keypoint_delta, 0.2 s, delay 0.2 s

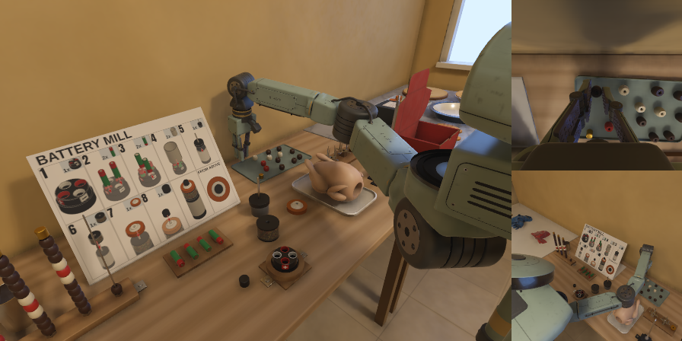R -73 458 916, -7 99 8, 75 0 66, 18. Base. Camera 510, -3 50 86, 100 5 0

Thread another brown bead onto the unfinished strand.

R512440426503501504497501498 B500500500
